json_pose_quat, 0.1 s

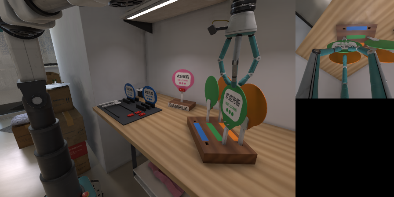R 517 -633 1107, 6 -3 -100, 97 24 5, 25, tips 0 -20 200, 16 10 199, -16 10 199. Base. Camera 5 -786 1209, 61 73 -31, 76 -65 -4
{"arm": {"position": [0.517, -0.633, 1.107], "rotation": [0.032, 0.615, 0.788, 0.007], "gripper": 0.025, "thumb": [0.000, -0.020, 0.200], "index": [0.016, 0.010, 0.199], "middle": [-0.016, 0.010, 0.199]}, "base": [0.000, 0.000, 0.000]}

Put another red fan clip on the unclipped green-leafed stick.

{"arm": {"position": [0.514, -0.611, 1.129], "rotation": [0.029, 0.583, 0.812, 0.004], "gripper": 0.035, "thumb": [0.000, -0.023, 0.200], "index": [0.021, 0.012, 0.199], "middle": [-0.020, 0.012, 0.199]}}
